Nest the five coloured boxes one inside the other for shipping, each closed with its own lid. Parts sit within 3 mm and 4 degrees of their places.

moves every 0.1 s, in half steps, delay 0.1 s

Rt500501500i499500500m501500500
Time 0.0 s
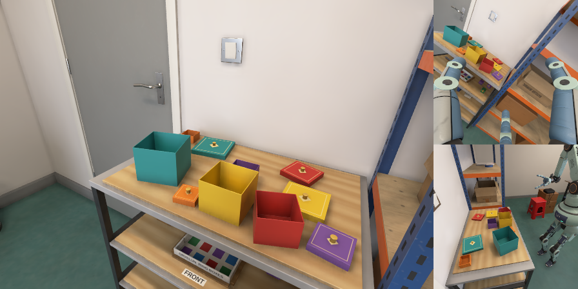C525 R522535237525508596597495475142t500418647i571541647m429541647e481450203

R501498511496502500500t500512500i490494500m510494500
R500496527488504499500
R499494547481506498500t500510499i491495499m509495499
R500492563475508499500t500507499i491495499m509495499
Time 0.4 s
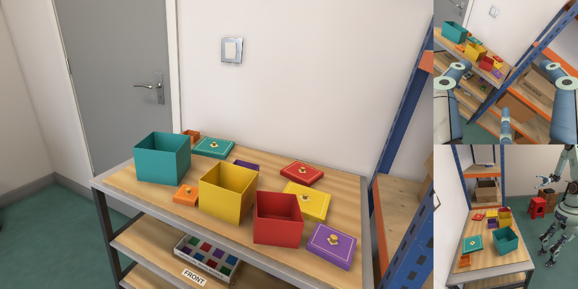C525 R522534242528516595596492473123t500430647i560535647m440535647e476446209

R501490573470510499500t500506500i490494500m510495500
R501488578468510498500t500505500i490494500m510494500
R499488579468510498500t500506500i489494500m511494500
R499490579468510498500t500507500i490494500m510494500
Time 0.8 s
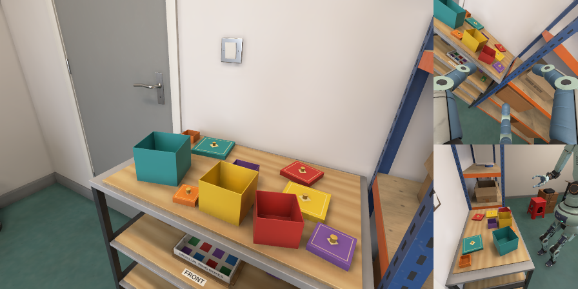C525 R523532257534534588594485469103t500437647i550529647m450529647e462439222

R501490578466510499500t500508500i490494500m510494500
R503488577466510499500t500509500i490494500m510494500
R501488578468510498500t500509500i490494500m510494500
R502490580466510499500t500509500i490494500m510494500
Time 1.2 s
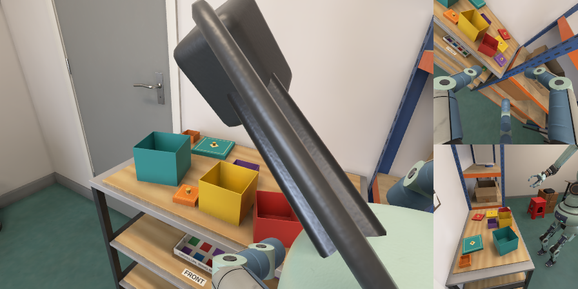C525 R523530276541556572591475467074t500449646i536521647m464521647e435434232

R504490579467512501500t500511500i489494500m510494500
R504488579467512501500t500512500i489494500m511494500
R501490569470508499500t500512500i489494500m511494500
R502490553479506499500t500512500i495497500m506496500
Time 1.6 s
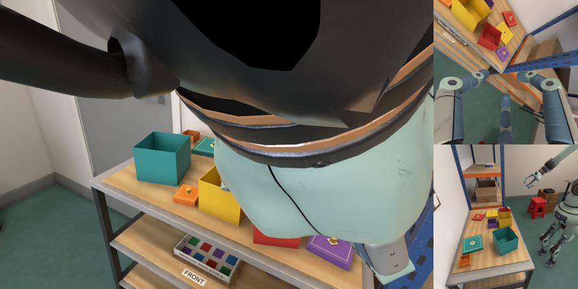C525 R523529293546571553588467467045t500463647i523514647m476514647e429434229

R504492540485506501500t500512500i495497500m505497500
R504494534487506500500t500512500m503498500
R502496530488504499500t500504498i492495497m508496497
R503498519493504499500t500500499i499499500m501499500
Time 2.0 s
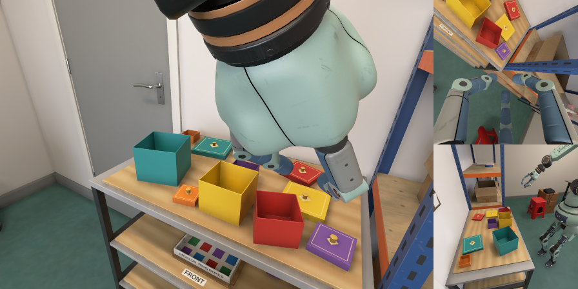C525 R524527301548576544587463467027t500476646i518510646m482510646e433434230

R501498506t500506498i493496497m507496497
Rt500516495i484491491m516491491
R499500498t500524489i474485481m526485481
Rt500496503i508505504m492504504
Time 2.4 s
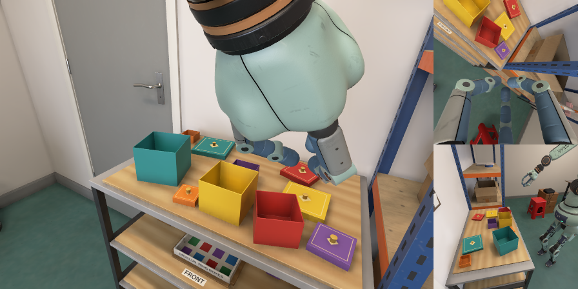C525 R524527301549576542587463467000t500490641i506502639m494502639e433434231

Rt500489506
B503501500
B511502500
B522504500
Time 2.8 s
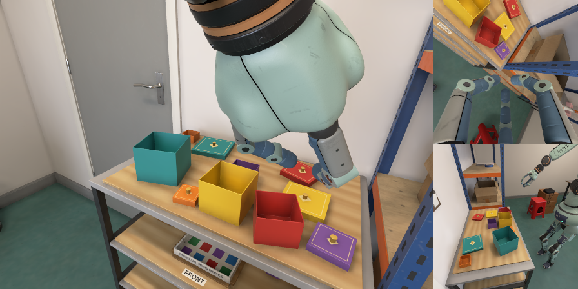C525 R524527302549576542587463467025t500479647i518510647m482510647e433434233

B533507500
B542509500
B550510500
B555511500
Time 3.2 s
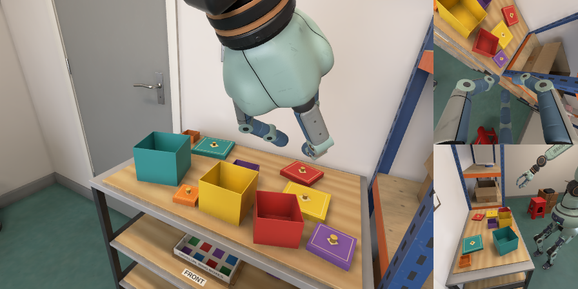C525 R526527318549576542587463467026t500479647i518511647m482510647e435434244

B561513499
B564513499
B565513500
B565514500
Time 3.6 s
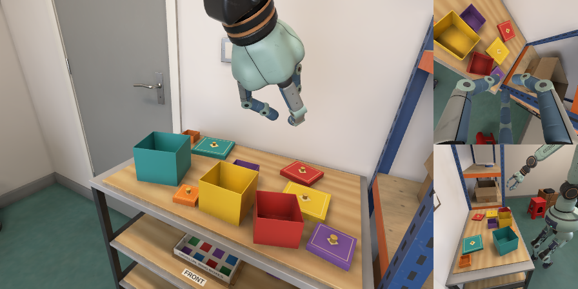C525 R530527349549576542587463467026t500479647i518511647m482510647e439434278

B562513500
B559512500
B552511500
B545509500
